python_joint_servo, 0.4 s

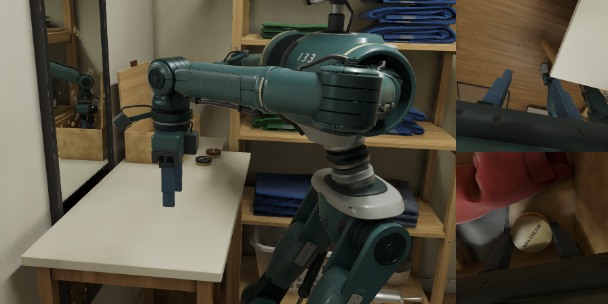R joints 52 80 -78 40 106 -70 -23, 295 -742 36, -2 0 -100, -37 -93 0, 57. L joints 103 57 -99 107 -82 89 -148, 441 258 217, 0 -1 -100, -30 -95 1, 60. Torso joints 410. Base. Camera 527 1046 542, -22 -93 -30, -97 22 2
right.servo_j([0.914, 1.401, -1.367, 0.694, 1.847, -1.224, -0.394])
right.gripper.move(0.057)
left.servo_j([1.803, 0.986, -1.735, 1.870, -1.433, 1.557, -2.574])
left.gripper.move(0.060)
torso.move(0.410)
base.move(0.000, 0.000, 0.000)

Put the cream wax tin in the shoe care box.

right.servo_j([0.929, 1.386, -1.405, 0.670, 1.868, -1.215, -0.406])
right.gripper.move(0.052)
